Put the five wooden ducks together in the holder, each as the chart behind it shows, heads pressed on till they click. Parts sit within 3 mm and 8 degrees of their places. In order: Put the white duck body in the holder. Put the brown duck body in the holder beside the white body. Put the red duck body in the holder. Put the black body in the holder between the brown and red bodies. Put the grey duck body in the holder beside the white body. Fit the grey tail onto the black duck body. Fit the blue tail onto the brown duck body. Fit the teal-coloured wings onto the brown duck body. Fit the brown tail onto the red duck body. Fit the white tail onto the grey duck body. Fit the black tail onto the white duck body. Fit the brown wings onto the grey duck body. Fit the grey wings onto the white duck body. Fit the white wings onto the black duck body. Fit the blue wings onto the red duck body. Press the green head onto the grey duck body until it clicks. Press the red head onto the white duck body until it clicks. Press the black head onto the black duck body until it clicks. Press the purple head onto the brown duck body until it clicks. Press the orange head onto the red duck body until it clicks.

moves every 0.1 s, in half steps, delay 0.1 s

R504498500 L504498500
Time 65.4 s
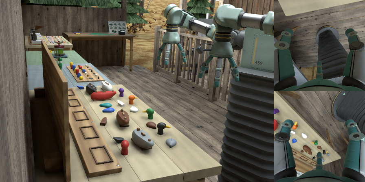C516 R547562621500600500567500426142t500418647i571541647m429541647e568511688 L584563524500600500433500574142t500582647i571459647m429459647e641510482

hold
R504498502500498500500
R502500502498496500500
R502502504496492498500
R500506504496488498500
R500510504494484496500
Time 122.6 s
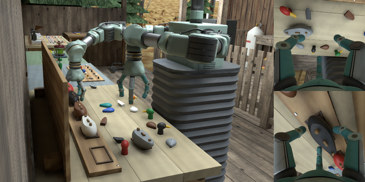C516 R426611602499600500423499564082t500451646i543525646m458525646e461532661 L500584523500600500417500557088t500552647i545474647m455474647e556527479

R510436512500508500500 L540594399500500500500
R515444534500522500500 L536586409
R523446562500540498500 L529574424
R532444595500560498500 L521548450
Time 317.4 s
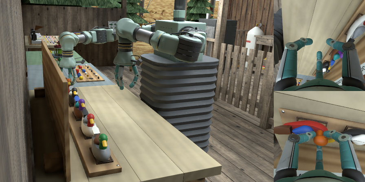C516 R409603639501600500502500400025t500480646i519511646m483510646e445542699 L491579550500600500471500404044t500530647i526485646m475486646e551532516

R502466502i505503501
R502464502i501501500
R504458502
R502448504i499499500
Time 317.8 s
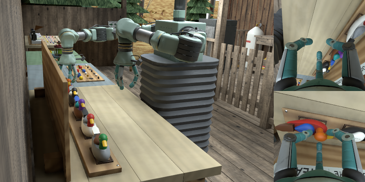C516 R409599639501600500502500400045t500470646i527516647m474515646e445539699 L491579550500600500471500404044t500530647i526485646m475486646e551532516

R504446504t500491500i507504500m492505500
R508448506t500482500i514508500m485509500
R518454508t500476500i521512500m479512500
R534456515t500480500i518510500m482510500
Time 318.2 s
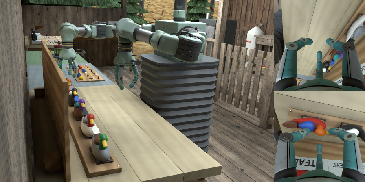C516 R409590639501600500502500400066t500458647i535520647m465520646e445534700 L491579550500600500471500404044t500530647i526485646m475486646e551532516

R556458523i512507500
R581460533
R601462542
R613468548m499501500
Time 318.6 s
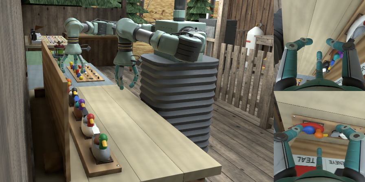C516 R416585641500600500502500400098t500442647i550528647m451528646e445531706 L491579550500600500471500404044t500530647i526485646m475486646e551532516

R613472548
R603478544
R579484533
R548490521
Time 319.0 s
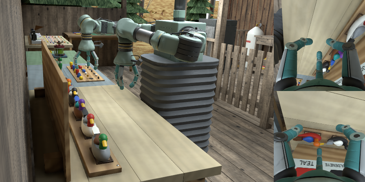C516 R433580648500600500502500400100t500442647i550529647m450529647e446530717 L491579550500600500471500404044t500530647i526485646m475486646e551532516

hold
hold
R504498502
hold
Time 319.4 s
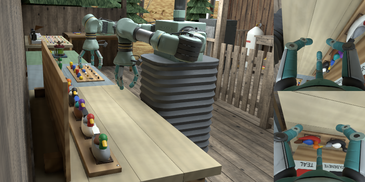C516 R439579651500600500502500400100t500442647i550529647m450529647e446530720 L491579550500600500471500404044t500530647i526485646m475486646e551532516

hold
hold
hold
hold
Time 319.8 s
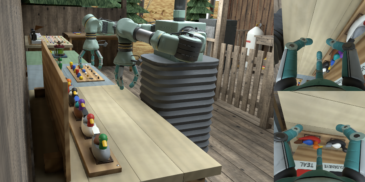C516 R439579651501600500502500400100t500442647i550529647m450529647e446530720 L491579550500600500471500404044t500530647i526485646m475486646e551532516

hold
hold
hold
hold
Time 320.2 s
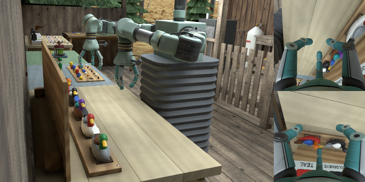C516 R439579651501600500502500400100t500442647i550529647m450529647e446530720 L491579550500600500471500404044t500530647i526485646m475486646e551532516

done
